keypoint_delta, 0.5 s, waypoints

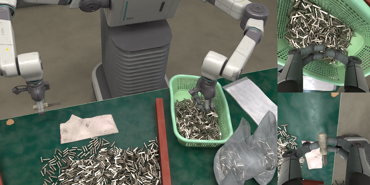R -325 1110 856, -1 100 0, -30 0 95, 14, tips 0 -18 129, 12 14 130, -12 14 129. L 303 1137 905, -4 100 -5, -47 3 88, 0, tips 0 11 129, 12 -5 131, -12 -8 130. Camera 1215, 4 76 65, 100 -5 0

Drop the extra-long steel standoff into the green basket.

R499500500497500512505500486t500509496i500492497m500493497 L505516500503499495499499503t500497498i500503499m500502499
